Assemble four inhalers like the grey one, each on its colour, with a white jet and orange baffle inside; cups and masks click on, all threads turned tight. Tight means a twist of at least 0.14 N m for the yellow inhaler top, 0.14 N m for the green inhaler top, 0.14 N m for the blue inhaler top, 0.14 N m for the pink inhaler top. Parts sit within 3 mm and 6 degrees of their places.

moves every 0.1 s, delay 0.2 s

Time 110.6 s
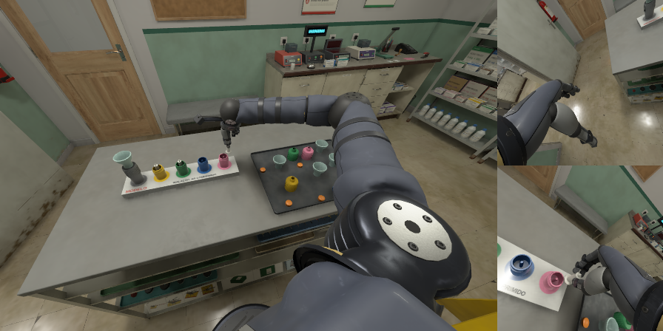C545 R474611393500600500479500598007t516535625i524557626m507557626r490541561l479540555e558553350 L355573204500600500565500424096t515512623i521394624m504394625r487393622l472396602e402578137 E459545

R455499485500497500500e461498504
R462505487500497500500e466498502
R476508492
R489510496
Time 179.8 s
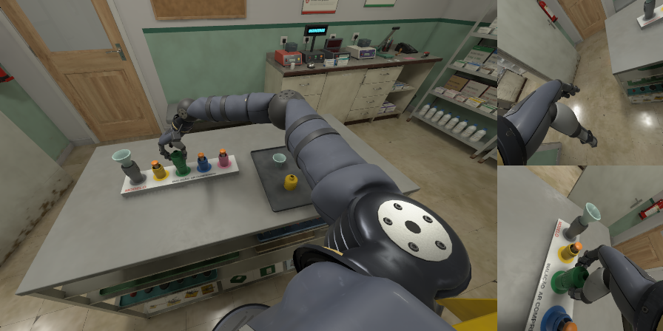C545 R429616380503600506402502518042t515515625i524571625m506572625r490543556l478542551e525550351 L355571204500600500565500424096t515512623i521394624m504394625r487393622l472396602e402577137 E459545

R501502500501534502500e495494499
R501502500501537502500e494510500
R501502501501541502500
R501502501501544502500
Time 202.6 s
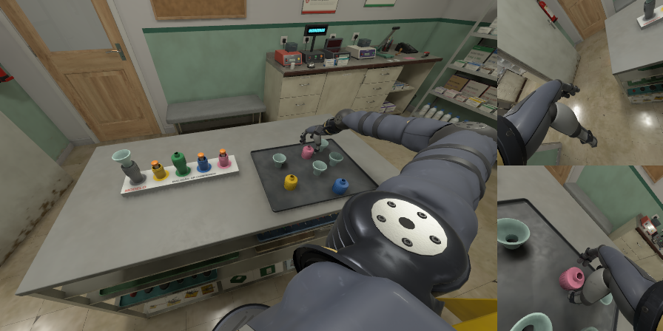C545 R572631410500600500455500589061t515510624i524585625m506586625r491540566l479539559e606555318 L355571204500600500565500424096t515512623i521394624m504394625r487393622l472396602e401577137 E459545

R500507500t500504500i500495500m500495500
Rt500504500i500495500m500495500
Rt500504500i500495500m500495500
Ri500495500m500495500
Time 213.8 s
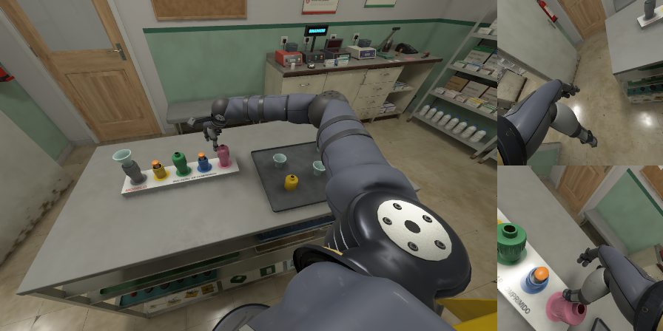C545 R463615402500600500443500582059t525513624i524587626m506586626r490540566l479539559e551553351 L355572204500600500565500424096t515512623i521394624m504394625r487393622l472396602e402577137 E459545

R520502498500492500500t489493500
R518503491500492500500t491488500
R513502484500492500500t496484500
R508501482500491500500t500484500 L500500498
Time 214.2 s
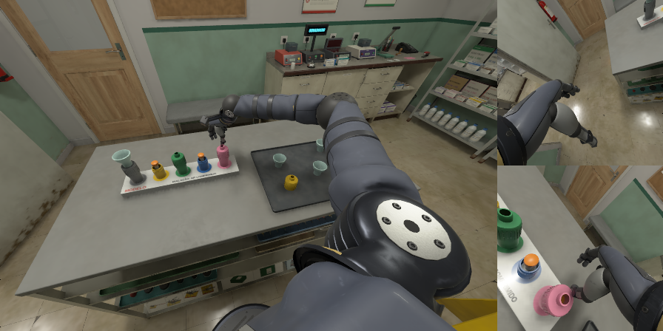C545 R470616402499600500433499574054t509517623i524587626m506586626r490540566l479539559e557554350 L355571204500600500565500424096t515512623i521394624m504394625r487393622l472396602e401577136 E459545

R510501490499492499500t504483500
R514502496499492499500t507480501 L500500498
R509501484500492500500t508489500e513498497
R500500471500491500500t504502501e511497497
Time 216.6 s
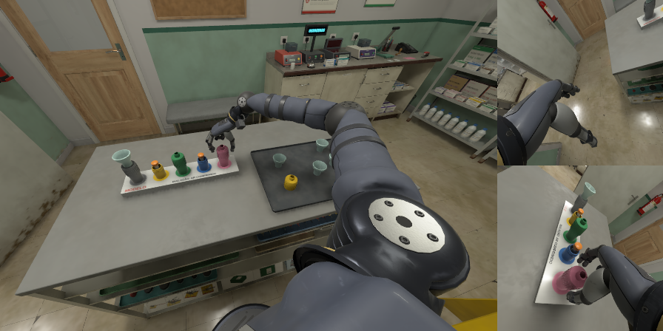C545 R473616391499600500400499503065t515507625i524587626m506586626r490540566l479539559e562559349 L355571204500600500565500424096t515512623i521394624m504394625r487393622l472396602e402577137 E459545

R500500500
hold
R500500500i500499500m500497500
R501504500t500503500i500496500m500495500
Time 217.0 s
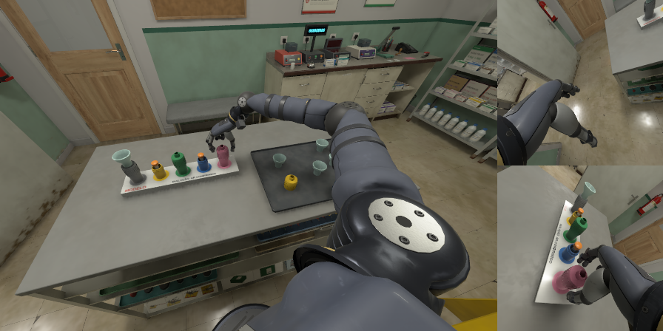C545 R473616391499600499400499503065t515507625i524587626m506586626r490540566l479539559e562559349 L355571204500600500565500424096t515512623i521394624m504394625r487393622l472396602e402577137 E459545

R501510500m500495500
R501509501500500499500t500503500i500496500m500495500
Rt500503500i500496500m500494500
R500500500t500503500i500496500
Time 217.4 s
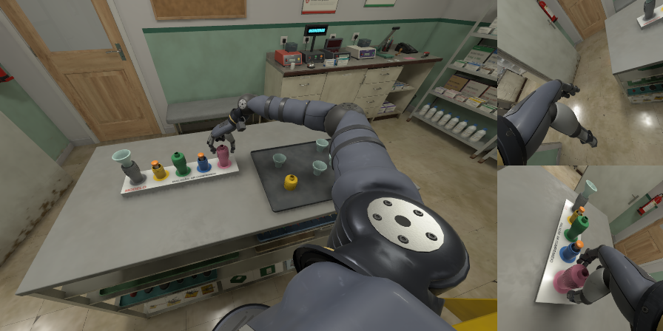C545 R474619392500600499400500503058t515509625i524583626m506581626r490540566l479539559e562560349 L355571204500600500565500424096t515512623i521394624m504394625r487393622l472396602e402577137 E459545

Rt500503500i500495500m500494500
Rt499504500i500495500m500499500
Rt499504500i500495500
Rt500504499i500498499m500500499
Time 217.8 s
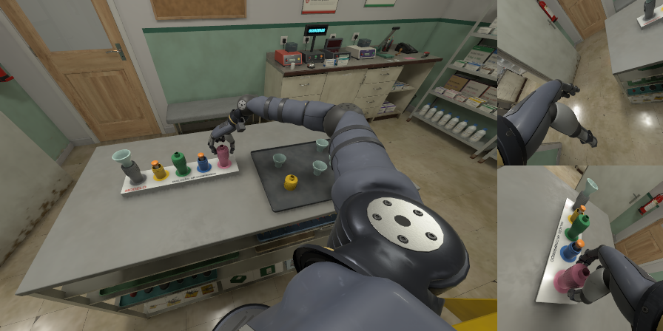C545 R474619392500600500400500503050t515513625i524578626m506577626r490540566l479539559e562560349 L355571204500600500565500424096t515512623i521394624m504394625r487393622l472396602e402577137 E459545

Rt500505499i500500499
R501500500500511500500t500505500
R501500500500524500500t500504500
R500499500501531501500t500501500m500498499
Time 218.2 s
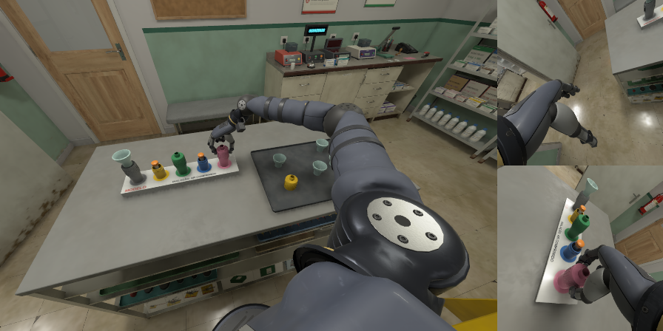C545 R474619391501600499401501514045t515518624i524578625m506578625r490540566l479539559e563559348 L355571204500600500565500424096t515512623i521394624m504394625r487393622l472396602e402577137 E459545

R500499500501533501500t501507499i499495500m500495499r500500498l500501499
R500500500500533500500t502513497i499491499m500492498r500500497l501500497
R500500500500533500500t503516497i499491499m500492498
R500499500500523500500t505517497i499490499m500491498r500500497l501501497
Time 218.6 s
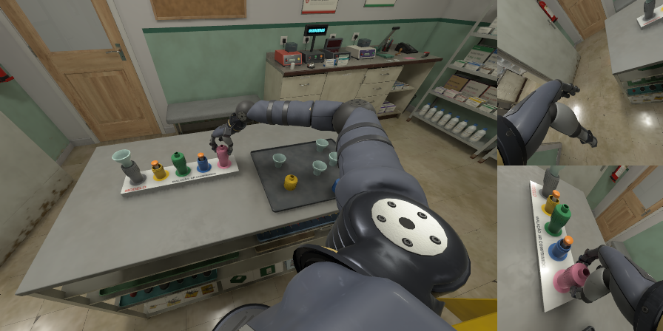C545 R474619392500600500418500558042t512519624i524577625m507577625r490540564l479539558e566556347 L355571204500600500565500424096t515512623i521394624m504394625r487393622l472396602e402577137 E459545

R500499501t507517497r500500497l501500497
Rt508517497m499490498
R500499501500501500500t509517497i498492499m499491498r500500497l500500498
hold
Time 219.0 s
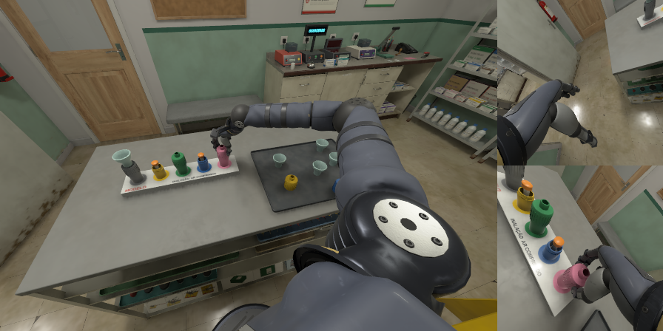C545 R474619392500600500427500568042t511519624i525575625m507576625r491540561l479539555e566556348 L355571204500600500565500424096t515512623i521394624m504394625r487393622l472396602e402577137 E459545

Rt508515498i498493499m499493499l500500498
R500500500t503506500i499497500m500497500r499500500l501500500
R501501500t500499500i500501500m500501500r500500501l501500501
Rt500498500i500502500m500502500
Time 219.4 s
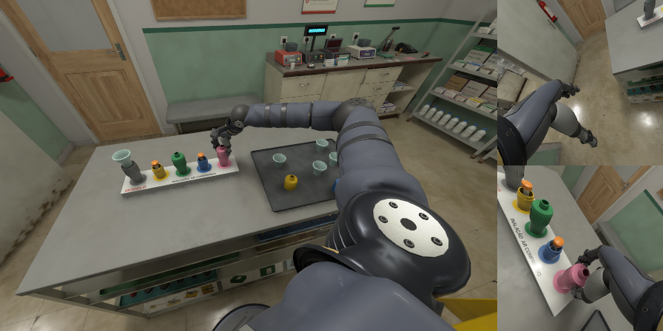C545 R473619392500600500427500568042t511518624i525575625m507576625r490540559l479539553e566556348 L355571204500600500565500424096t515512623i521394624m504394625r487393622l472396602e402577137 E459545

R501500500t500497500i500503500m500503500
R500489500t500496500i500504500m500504500
R501475500t502490500i499510500m500510500r500500502l500500502
R511467497t503486500i499514500m500513500l500500503
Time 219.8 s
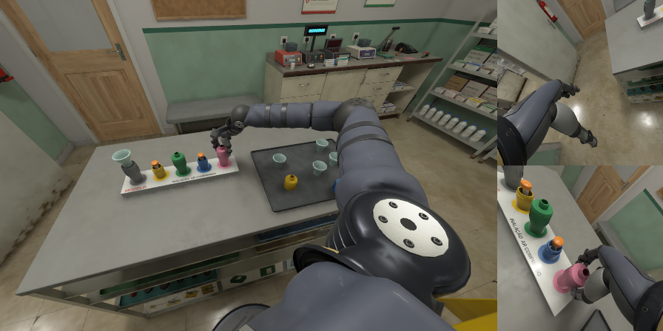C545 R474616392500600500428500569050t511515624i525580626m507580625r491540560l479540554e566556347 L355571204500600500565500424096t515512623i521394624m504394625r487393622l472396602e402577137 E459545

R524467493t503489500i499511500m500510500
R538475489t502493500r500500502l500500503
R548484487t502498500
R553493486499499500500r499500502
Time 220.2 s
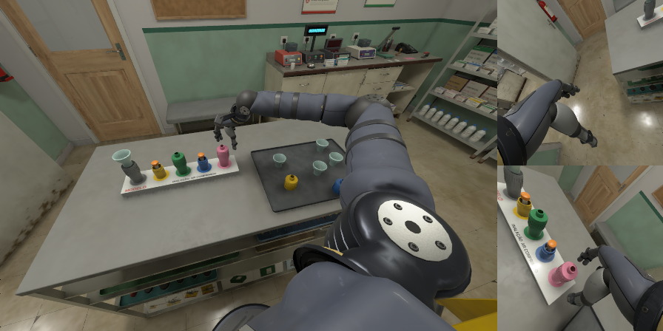C545 R483605389500600501428500569074t514503624i524592626m507592625r491540562l479539557e576553343 L355571204500600500565500424096t515512623i521394624m504394625r487393622l472396602e402577137 E459545

R553497486r499500502l500500501
R552500485
R552502485500499500500r500500502
R553504485
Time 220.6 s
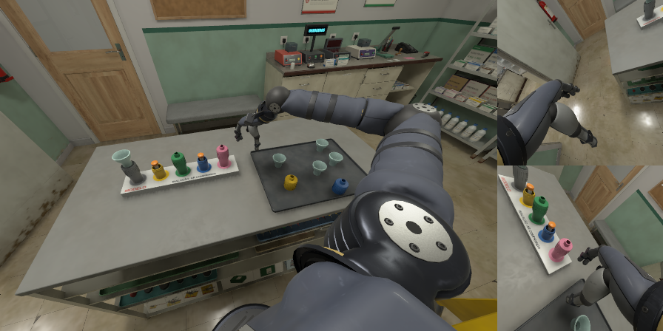C545 R508603382500600500427500568075t515502624i524592626m507592625r490540565l479539559e595554330 L355571204500600500565500424096t515512623i521394624m504394625r487393622l472396602e402577137 E459545

R553505486r500501501e533505459
R553506486e529507458 Le499501502
R552508486499499499500e526507457
R551509486e523505456
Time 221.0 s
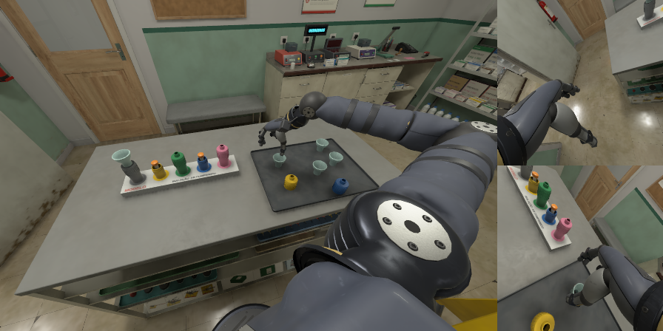C545 R531605376500600500426499568075t515502624i524592626m507592625r490540566l479539559e610556312 L355571204500600500565500424096t515512623i521394624m504394625r487393622l472396602e401578137 E459545

R552510485e519506456
R552509485500499500500
R552510486
R552512487
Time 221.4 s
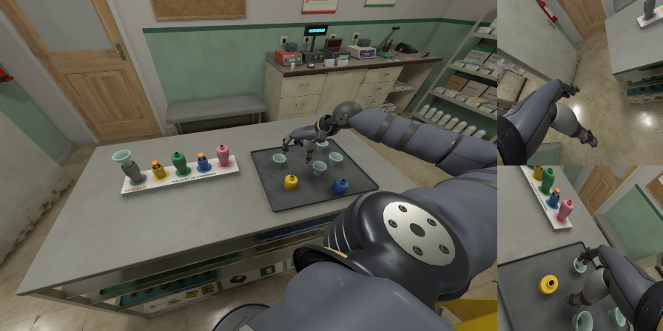C545 R550609370500600500426500567075t515502624i524592626m507592625r490540566l479539559e619558293 L355572204500600500565500424096t515512623i521394624m504394625r487393622l472396602e401578137 E459545

R552513487e506508464
R552514486499499500500e504510466
R551514486e502511469
R548516487e500511476
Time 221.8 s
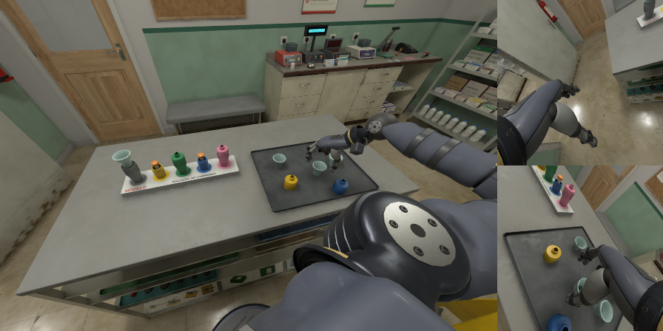C545 R576615363499600500425499566075t515502624i524592626m507592625r490540566l479539559e622561277 L355571204500600500565500424096t515512623i521394624m504394625r487393622l472396602e401578137 E459545

R542516489500499499500
R531515492
R520512495
R510507497
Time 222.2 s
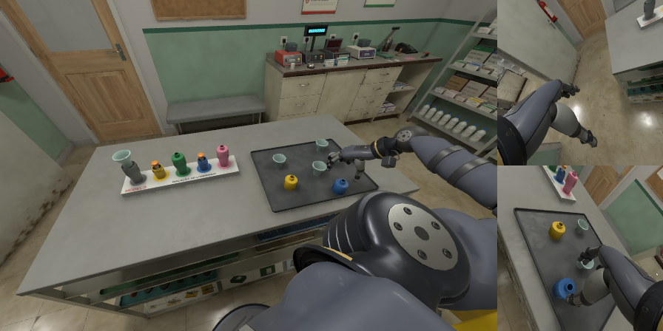C545 R591622359500600500424500566075t515502624i524592626m507592625r490540566l479539559e621566268 L355572204500600500565500424096t515512623i521394624m504394625r487393622l472396602e401578137 E459545

R503503499
hold
hold
hold
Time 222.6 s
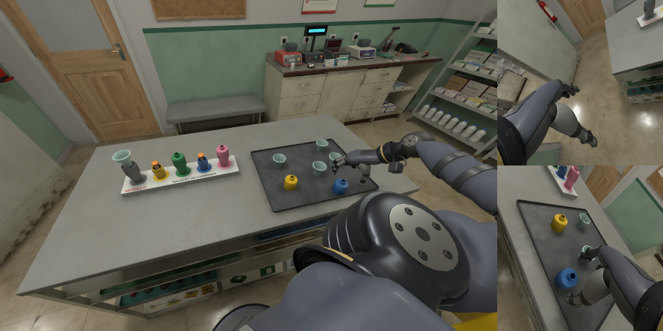C545 R593623358500600500424500566075t515502624i524592626m507592625r490540566l479539559e621566267 L355572204500600500565500424096t515512623i521394624m504394625r487393622l472396602e401578137 E459545

hold
hold
hold
R499499499
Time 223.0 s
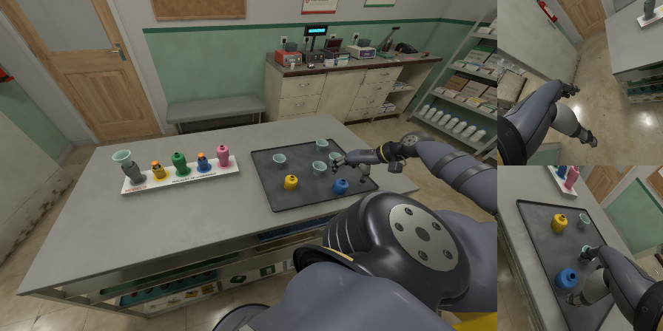C545 R593623359500600500424500566075t515502624i524592626m507592625r490540566l479539559e621566267 L355572204500600500565500424096t515512623i521394624m504394625r487393622l472396602e401578137 E459545

hold
R500500500
hold
R500501500t500503500i500499500m499497500
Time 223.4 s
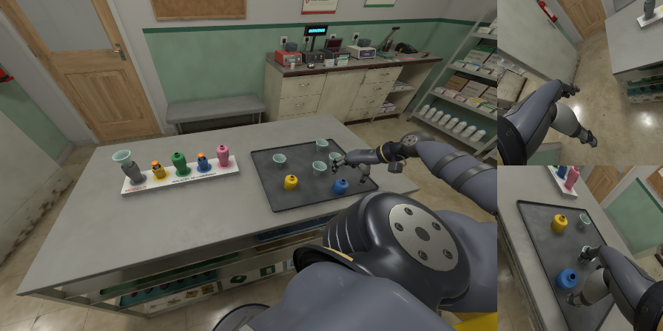C545 R593623358500600500424500566075t515502624i524592626m507592625r490540566l479539559e621566267 L355572204500600500565500424096t515512623i521394624m504394625r487393622l472396602e401578137 E459545

R499508500t500506500i500496500m499495500
R498517500
R497522500t500505500i500496500m500495500
R498521500t500505500i500496500m500495500
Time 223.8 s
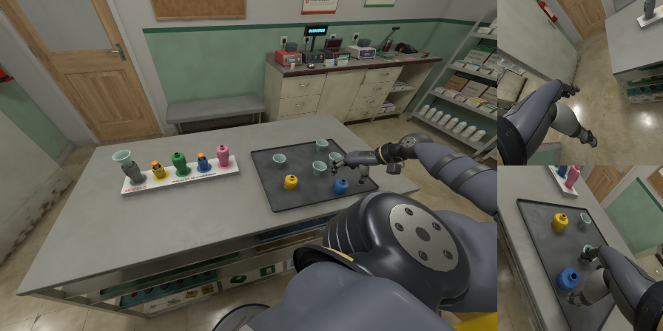C545 R592628358500600500424500566066t515507624i524589626m506587625r490540566l479539559e621567268 L355572204500600500565500424096t515512623i521394624m504394625r487393622l472396602e401578137 E459545

R499517499t500505500i500496500m500495500
R499514499t500505500i500496500m500495500
R499508500t500504500i500496500m500495500
R500503500t500504500i500496500m500495500
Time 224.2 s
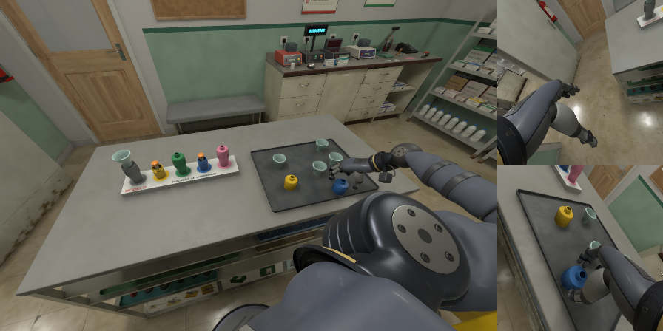C545 R592635358500600500424500566055t515512624i524584626m506581625r490540566l479539559e621569268 L355572204500600500565500424096t515512623i521394624m504394625r487393622l472396602e401578137 E459545

Rt500504500i500495500m500495500
Rt500504500i500495500m500495500
Rt500504500i500495500m500495500
Rt500499500i500495500m500499500
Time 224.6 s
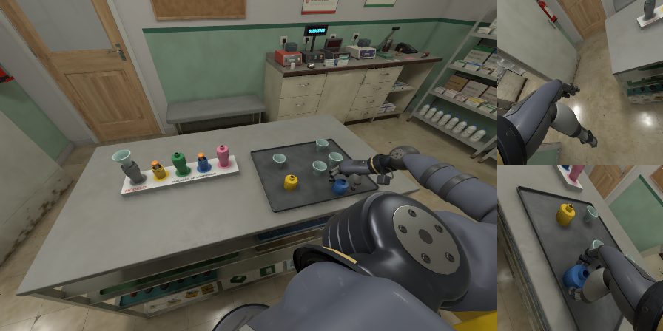C545 R592635358500600500424500566047t515516624i524579626m506576625r490540566l479539559e621570268 L355572204500600500565500424096t515512623i521394624m504394625r487393622l472396602e401578137 E459545

Ri500494500
Ri500494500
R499499500i500494500
R492493502500499500500t500505499i499498499m500498499
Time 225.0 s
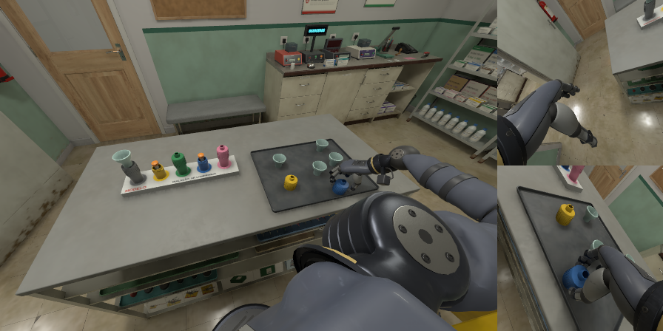C545 R592635358500600500424500566045t515514624i524573626m506576626r490540566l479539559e621570268 L355572204500600500565500424096t515512623i521394624m504394625r487393622l472396602e401578137 E459545

R481485504500497500500t501512499i499497499m500495499r500500498l500500499
R467480506500494500500t501517497i499495498m500493498r500500497l500500497
R456478509500492500500t501515498i499493499l501500497e500494522
R450478510500492500500t501515498i499492499m500492498r500500497
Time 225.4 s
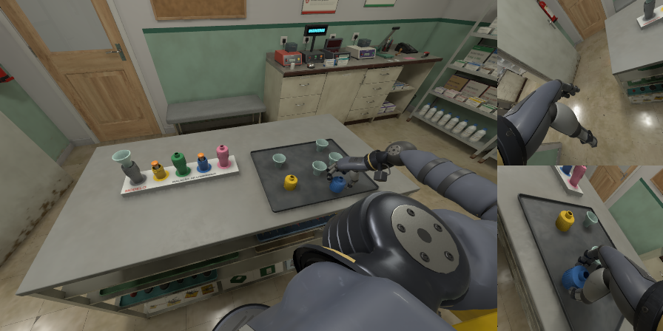C545 R584630360500600500422500562042t515517624i524573625m506574625r490540565l479539558e621567271 L355572204500600500565500424096t515512623i521394624m504394625r487393622l472396602e401578137 E459545

R449479510500492500500i499491499r500500497l501501498
R449482509500491500500l500500498
R448482510500491501500r500500497l500500498
R448483510500491501500t500511499i500494499m500495499l500500498e490495540
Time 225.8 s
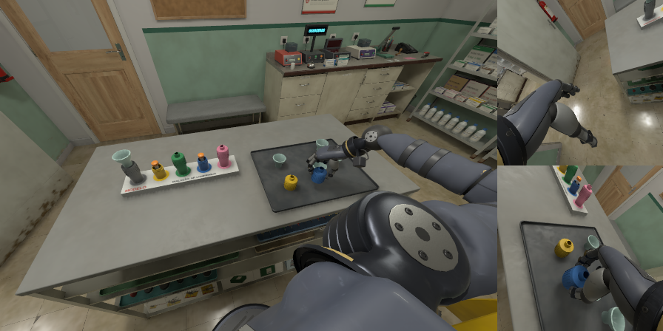C545 R562621364500600500414500552041t515517624i524572626m506574625r490540561l479540555e620563284 L355571204500600500565500424096t515512623i521394624m504394625r487393622l472396602e401578137 E459545

R448483510500491500500i500495499r500501497l500501498e487495542
R448484510500491500500l500501498e484495543
R447485510500491500500i499495499r500501498l500501498
R447486510500491501500
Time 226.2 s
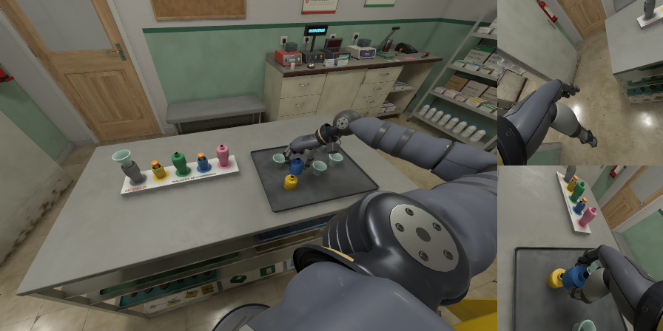C545 R540614368500600500408500540042t515516625i524572626m506574625r490541558l478541553e615561302 L355571204500600500565500424096t515512623i521394624m504394625r487393622l472396602e401578137 E459545

R447486510500491501500r500501498l500501499
R447486510500491500500
R447487510501491500500
R447488510501491501500r499502499
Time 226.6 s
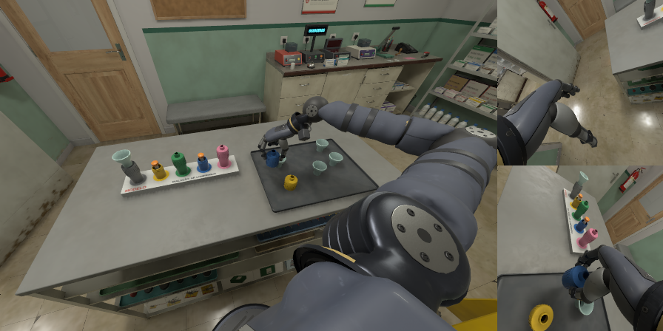C545 R514607373500600499403501525042t515516625i524572626m506574625r490542556l478542551e604556321 L355571204500600500565500424096t515512623i521394624m504394625r487393622l472396602e401578137 E459545

R447489510500491501500
R447490510500491500500
R446491510500491500500t502513498i499494499m500494499
R446492510500491500500t502515497i499493498m500493498e451488527
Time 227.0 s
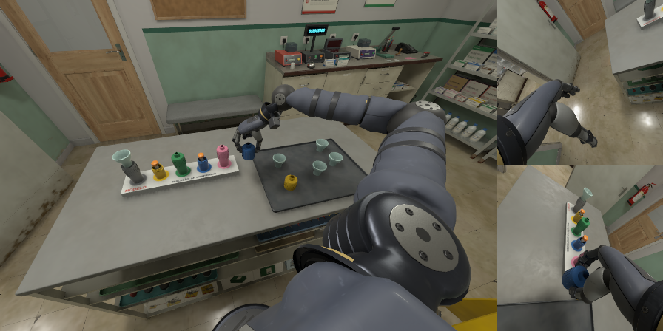C545 R494603377500600499401500513042t515516625i524572626m506574625r490543556l478542551e587551337 L355571204500600500565500424096t515512623i521394624m504394625r487393622l472396602e401578137 E459545

R446494510501491500500t502516497e449488523
R446496511501491501500i499492498
R447500510500491501500t500515498
R451506509500491500500
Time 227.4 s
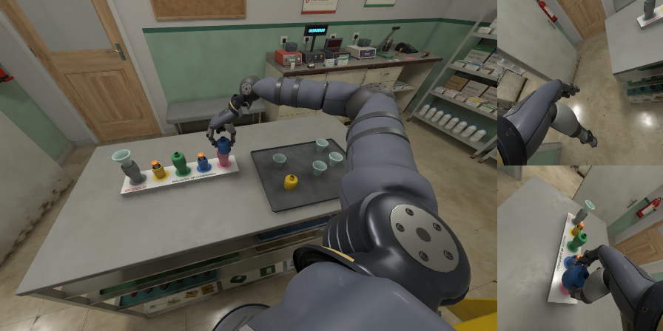C545 R468600382500600499400500498041t516517624i524572625m506574625r490543556l478542551e564546348 L355571204500600500565500424096t515512623i521394624m504394625r487393622l472396602e401577137 E459545

R456513508501492500500
R471515506
R486514503501498501500
R496509501t501513498i499493499m500494498
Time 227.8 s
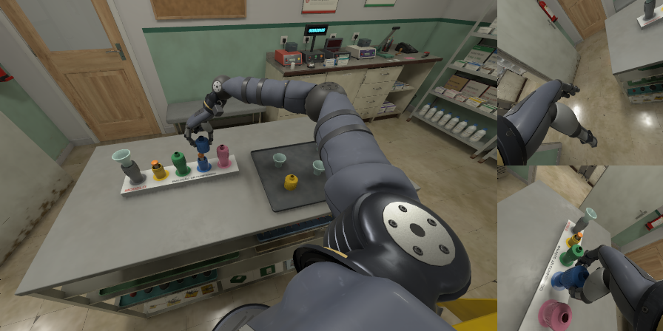C545 R453605385501600499401501489041t515517624i524572625m506574625r490543556l478542551e545549351 L355571204500600500565500424096t515512623i521394624m504394625r487393622l472396602e402577137 E459545

R500505500t500511499i500495500m500495499
R501503501
Ri500495499
hold
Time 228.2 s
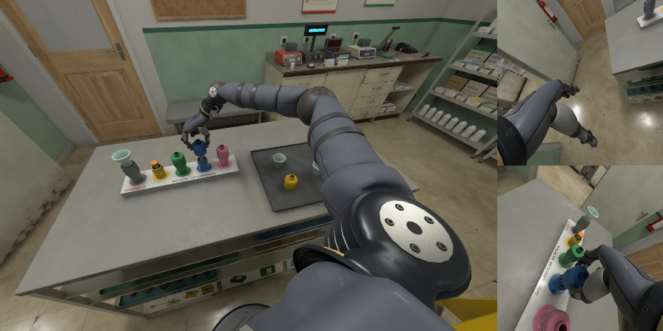C545 R451608386500600500401500488042t515516625i524572626m506574625r490543556l478542551e543551352 L355571204500600500565500424096t515512623i521394624m504394625r487393622l472396602e401577137 E459545

R500499500
hold
hold
hold
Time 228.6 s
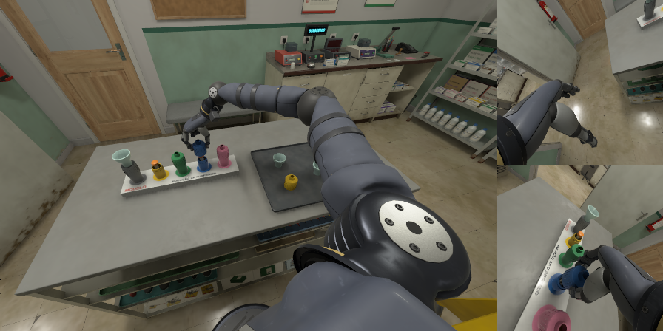C545 R451608386500600500401500488042t515516625i524572625m506574625r490543556l478542551e543551352 L355571204500600500565500424096t515512623i521394624m504394625r487393622l472396602e401577137 E459545

R499504499501500499500
R498508498502500499500e498498500
R499512498502500499500
R500513499
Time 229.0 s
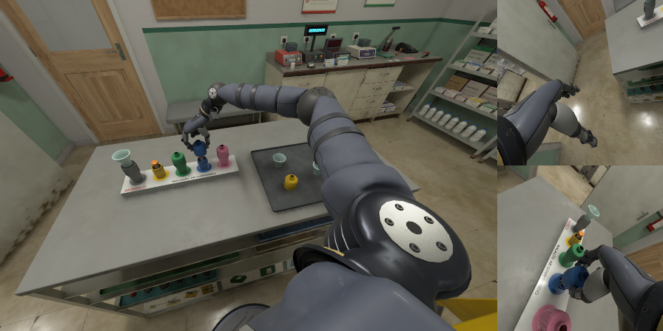C545 R451610385501600502401501488042t515516625i524572625m506574625r490543556l478542551e542551352 L355571204500600500565500424096t515512623i521394624m504394625r487393622l472396602e401577137 E459545

R500513499t502511498i499495499
R500510500
R500507500
R500505500
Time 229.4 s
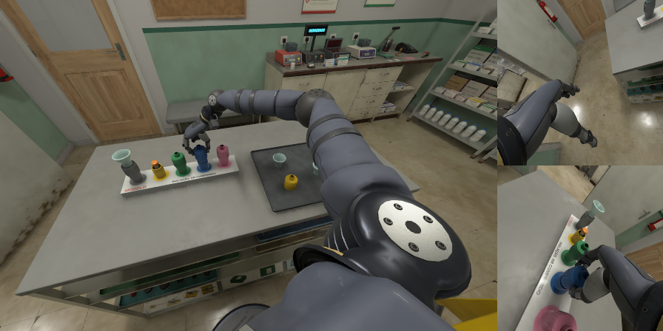C545 R451615385501600502401502488042t516517625i524573625m506574625r490543556l478542551e542553352 L355571204500600500565500424096t515512623i521394624m504394625r487393622l472396602e401577137 E459545

R500503500
R500502500500502500500t500513498i499494499m500494498
R500501500500514500500t500515498i499493499m500493498e506487499
R500501500500527500500
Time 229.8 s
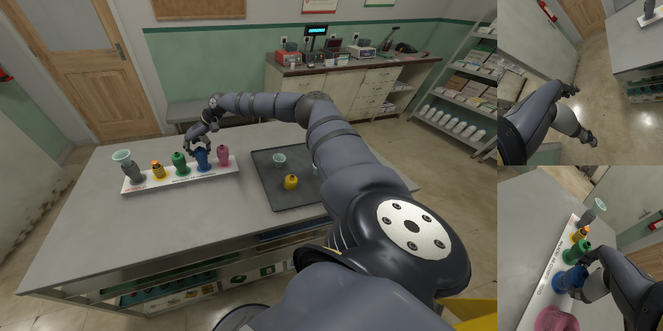C545 R451616385501600502401501489041t516516624i524572625m506574625r490543556l478542551e542554352 L355571204500600500565500424096t515512623i521394624m504394625r487393622l472396602e401577137 E459545

R500501500501533500500t500516497
R500501500501533501500t500514498i499494499m500494499
R500501500500531501500t501512498i499495499m500495499
R500502500499531501500e496489499
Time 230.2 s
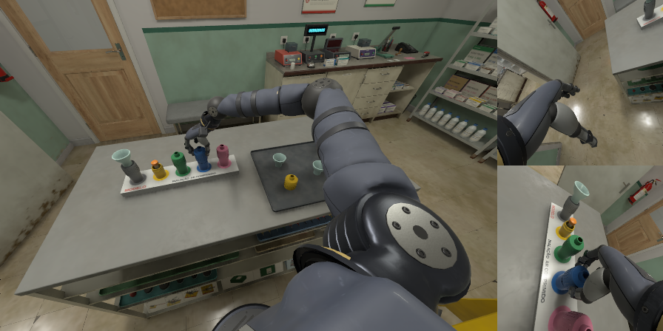C545 R451616385501600503407500537041t515517624i524572625m506574625r490543556l478542551e545544351 L355571204500600500565500424096t515512623i521394624m504394625r487393622l472396602e401577138 E459545

R500502500500534501500t502513498i499494499m500493498e496503501
R501501501500536501500t502515498i499493499m500492498
R501501501500540501500
R500501501500545501500
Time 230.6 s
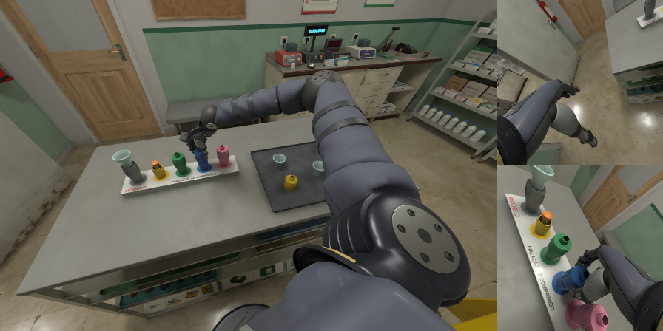C545 R451616385501600502431499572041t515517624i524573626m506574625r490543556l478542551e542542351 L355571204500600500565500424096t515512623i521394624m504394625r487393622l472396602e401578137 E459545

R500501500501547501500
R501501500501548501500
R501501500500548501500e458504495
R501501500500548501500
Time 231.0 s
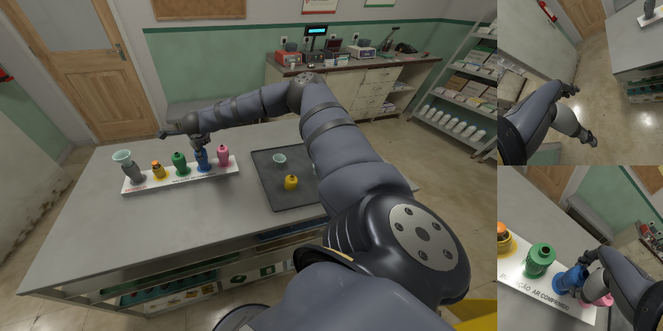C545 R451616386501600503490497599041t515518624i524573626m506575625r490543556l478542551e530543351 L355571204500600500565500424096t515512623i521394624m504394625r487393622l472396602e401578137 E459545

R501501499500535500500
R501501499500516500500
R501501499500504500500
hold
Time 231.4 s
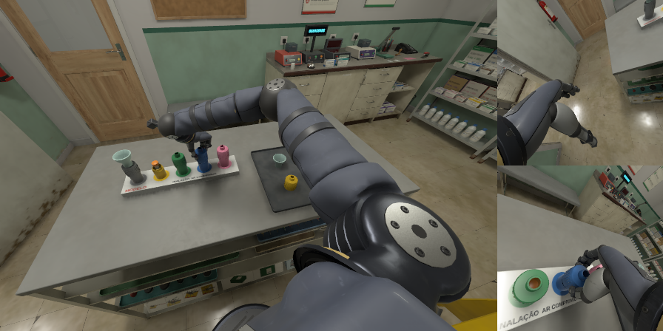C545 R452617386501600503539497592041t516518624i524573626m506575625r490543556l478542551e518546348 L355572204500600500565500424096t515512623i521394624m504394625r487393622l472396602e402578137 E459545

Rt501513498
Rt500506499i499496499m500496499
Rt499500500i500501500m500501500
R501499499499499500500t500498500i500502500m500502500
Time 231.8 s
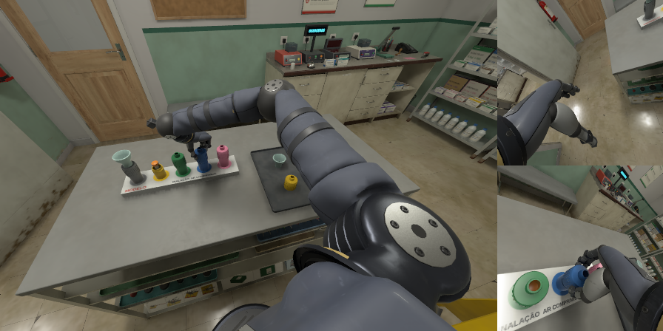C545 R451617386501600503540497592041t516518624i524573626m506575625r490543556l478542551e518546348 L355572204500600500565500424096t515512623i521394624m504394625r487393622l472396602e402578137 E459545

R501497499498499501500t500497500i500503500m500503500
R500495508498498501500t500496500i500503500m500503500
R497493522498495501500t499492500i499510500m500508500r500498502l500499502
R495494528499493500500t499491500i499511500m500509500r500499504l501498503
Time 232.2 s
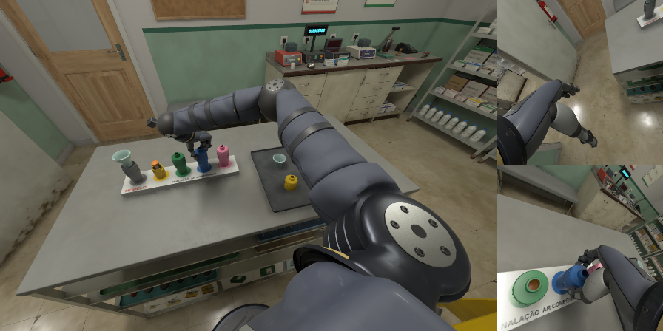C545 R451615388500600500537500593052t515511624i524577626m506579626r490543556l478542551e518546349 L355572204500600500565500424096t515512623i521394624m504394625r487393622l472396602e401578137 E459545

R496497526500493500500i499508500r500498507l501498506e498500499
R500498522501493500500t499504500i500503499l501499503e502499500
R508498519501493501500t497507500r500500504e509499503 L501499501
R515499515500493501500t494509501r500500502l500500502e517497504
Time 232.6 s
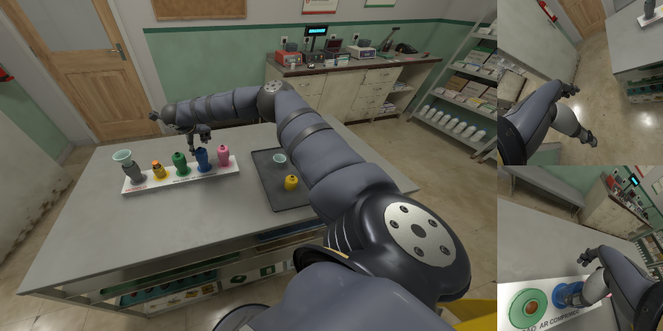C545 R449615396500600500528500596072t520499624i523587626m506587626r490541562l479540556e518546348 L355572204500600500565500424096t515512623i521394624m504394625r487393622l472396602e402578137 E459545

R519500509500492500500t490509500r500500502e521497505
R520500501500492499500t487507500r500500502
R520501494500491499500t485501500l500500502
R513502487500491500500t484493499r500499501
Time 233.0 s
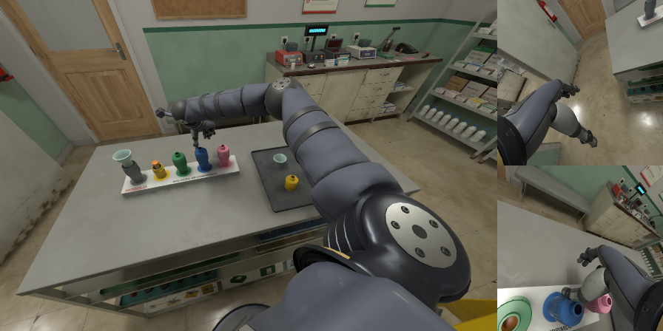C545 R455614400500600500520500598056t523516624i524587625m506587626r490541564l478540558e525545350 L355572204500600500565500424096t515512623i521394624m504394625r487393622l472396602e402577137 E459545

R504501482500491500500t489489499l501500501
R497500481500491500500t493489499r500499501
R492500482500492500500t499490500
R487500486500493500500t503492500
